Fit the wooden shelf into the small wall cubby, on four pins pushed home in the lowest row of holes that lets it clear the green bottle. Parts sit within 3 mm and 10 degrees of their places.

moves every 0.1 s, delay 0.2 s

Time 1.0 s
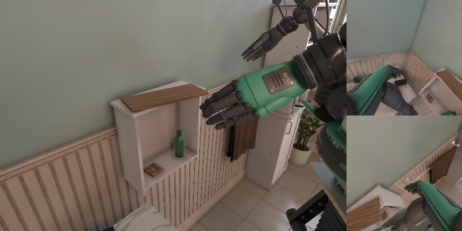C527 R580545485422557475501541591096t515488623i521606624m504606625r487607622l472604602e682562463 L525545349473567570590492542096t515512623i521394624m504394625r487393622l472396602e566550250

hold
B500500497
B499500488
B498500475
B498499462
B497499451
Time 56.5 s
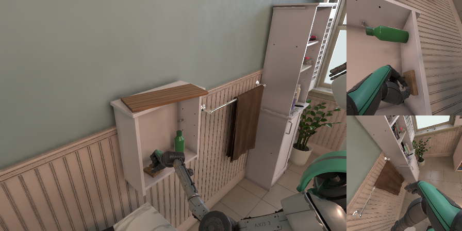C527 R678570482424557530559541569096t515488623i521606624m504606625r487607622l472604602e740581391 L471671441435576508488499401000t515464624i516441625m507456571r490460563l479461557e527633336

L500498500m500500497r500500497l500500498
L500496500
L500493500m500500497r500499498l500499498
L500491500
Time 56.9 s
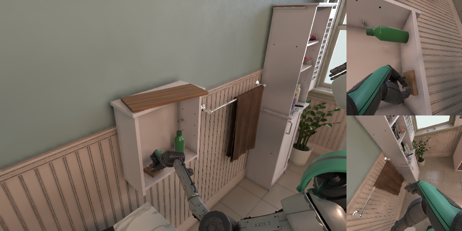C527 R678570482424557530559541569096t515488623i521606624m504606625r487607622l472604602e740581391 L471671441436576508488499401000t515464625i516442625m507456568r490460560l479460554e527633336

L501490500
L501491500501500499500m500500499r500499499
L504490502502499496500
L507487505504498493500
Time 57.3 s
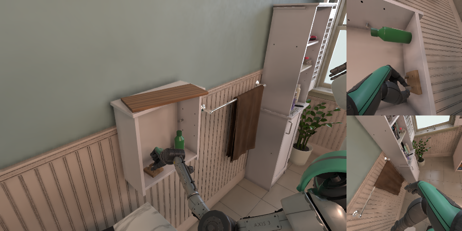C527 R678570482424557530559541569096t515488623i521606624m504606625r487607622l472604602e740581391 L471667441436576508488500401000t515464625i516442625m507456565r490459558l478459553e526632335

L512483509507496488500
L517480511510495484500
L520478513511494480500
L521479513512494478500
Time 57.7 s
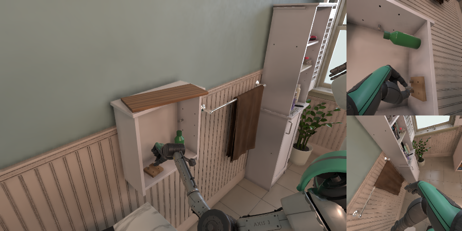C527 R678570482424557530559541569096t515488623i521606624m504606625r487607622l472604602e740581391 L475661444446583512493509401000t515464625i516442625m507456565r490458558l478459552e526631336

L521479514513493478500
L522481515513493478500
L522481515513493478500
L522482515513493478500e506505505
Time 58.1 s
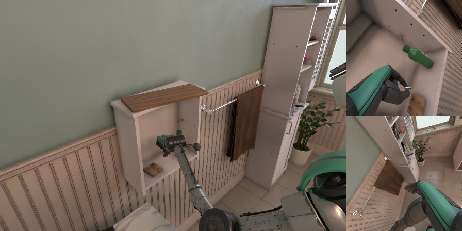C527 R678570482424557530559541569096t515488623i521606624m504606625r487607622l472604602e740581391 L485653450472593524508527404000t515464625i516442625m507456565r490458558l478459552e527632339

L521482515513494478500
L521483515513494478500
L521485515513493477500
L520485516513493477500
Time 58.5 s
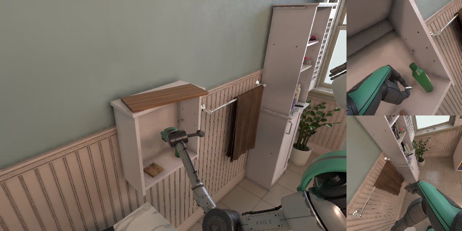C527 R678570482424557530559541569096t515488623i521606624m504606625r487607622l472604602e740581391 L496645457500591541528539412000t515464625i516442625m507456565r490458558l478459552e530635341

L520486518513493478500
L520488519513493478500
L518489519512494480500
L516492518511495482500
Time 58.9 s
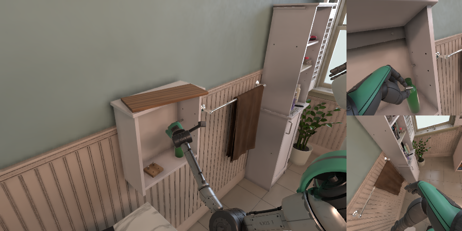C527 R678570482424557530559541569096t515488623i521606624m504606625r487607622l472604602e740581391 L506639466524578558551541424000t515464625i516442625m507456565r490458558l478459552e536639345

L514494516508496486500
L511497512505497491500e508504506
L508497508503498495500e501500502
L504499504e497498499
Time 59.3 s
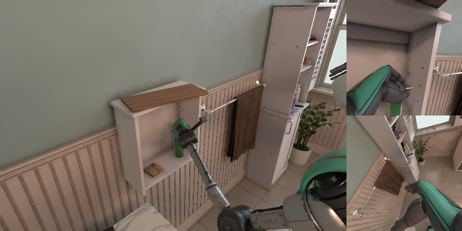C527 R678571482424557530559541569096t515488623i521606624m504606625r487607622l472604602e740581391 L513635473536562570565537434000t515464625i516442625m507456565r490458558l478459552e543644350

L502499502e497498498
Le498499499
hold
hold
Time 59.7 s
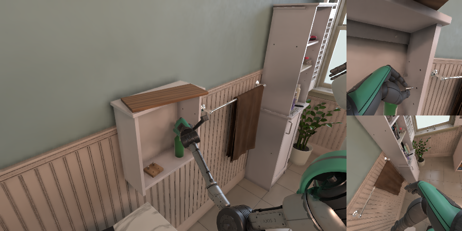C527 R678570482424557530559541569096t515488623i521606624m504606625r487607622l472604602e740581391 L515635475537559572567536435000t515464625i516442625m507456565r490458558l478459552e542643351

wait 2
L501502502501501501500
L502504503502501502500
L503503504502501502500
L503502503501501501500
L503500503
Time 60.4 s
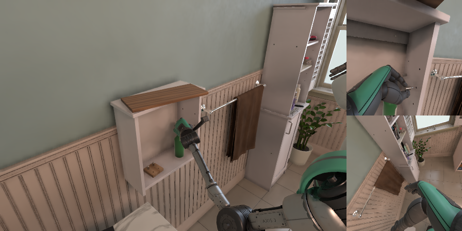C527 R678570482424557530559541569096t515488623i521606624m504606625r487607622l472604602e740581391 L515635476537559572566538435000t515464625i516442625m507456565r490458558l478459552e543643351

L503500503
L503499503
L503499503e496497499
L503500503e493495498
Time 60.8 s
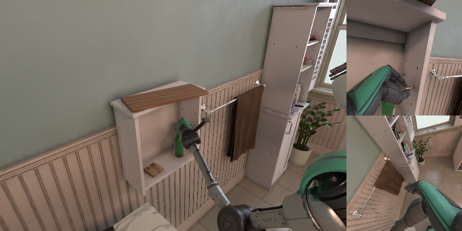C527 R678570482424557530559541569096t515488623i521606624m504606625r487607622l472604602e740581391 L516636477537559572565539435000t515464625i516442625m507456565r490458558l478459552e543643352

L502500502e494496498
L502499501
Lt503493498
hold
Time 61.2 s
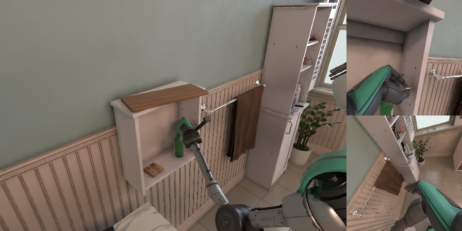C527 R678570482424557530559541570096t515488623i521606624m504606625r487607622l472604602e740581391 L517636478537559572565539435000t515464624i516442625m507456565r490458558l478459552e541642351

hold
Lt501496499i500503499
Lt499500500i500501500
Lt500501500i500499500
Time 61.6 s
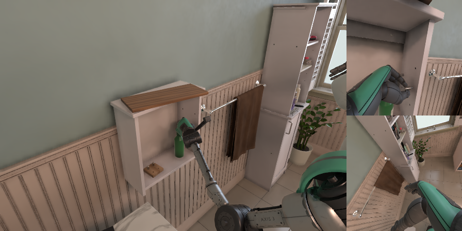C527 R678570482424557530559541569096t515488623i521606624m504606625r487607622l472604602e740581391 L517636478537559572565539435000t515464624i516442625m507456565r490458558l478459552e541642351

Lt500502500i500498500
Lt501502500i500498500
Lt500503500i499497500
Lt500503500m500500501
Li500499500m500499503r500502503l500501503
